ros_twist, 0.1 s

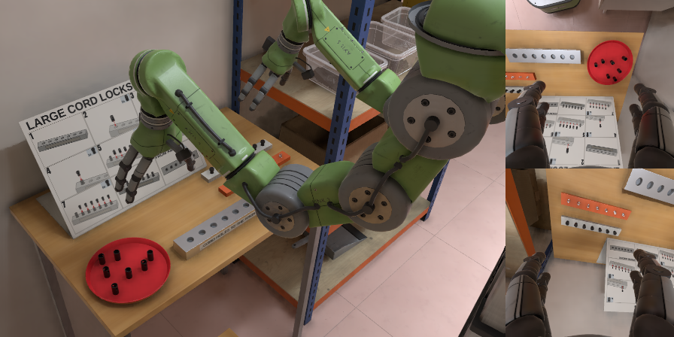R 591 -186 262, 39 2 -92, -6 100 0, 126, tips 18 -74 147, 18 74 147, -18 74 147, -18 -74 147. L 570 228 260, 15 -3 -99, 20 98 0, 126, tips 18 74 147, 18 -74 147, -18 -74 147, -18 74 147. Base. Camera -24 780 943, 42 -64 -64, -81 -58 4

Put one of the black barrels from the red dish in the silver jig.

right_twist: {linear: {x: 0.000, y: 0.000, z: -0.008}, angular: {x: 0.00, y: 0.00, z: 0.00}}
right_gripper: {position: 0.126}
right_thumb: {thumb_x: 0.000, thumb_y: 0.000, thumb_z: 0.000}
right_index: {index_x: 0.000, index_y: 0.000, index_z: 0.000}
right_middle: {middle_x: 0.000, middle_y: 0.000, middle_z: 0.000}
right_ring: {ring_x: 0.000, ring_y: 0.000, ring_z: 0.000}
left_twist: {linear: {x: 0.004, y: 0.000, z: -0.011}, angular: {x: 0.00, y: 0.00, z: 0.00}}
left_gripper: {position: 0.126}
left_thumb: {thumb_x: 0.000, thumb_y: 0.000, thumb_z: 0.000}
left_index: {index_x: 0.000, index_y: 0.000, index_z: 0.000}
left_middle: {middle_x: 0.000, middle_y: 0.000, middle_z: 0.000}
left_ring: {ring_x: 0.000, ring_y: 0.000, ring_z: 0.000}
cmd_vel: {linear: {x: 0.000, y: 0.000}, angular: {z: 0.00}}
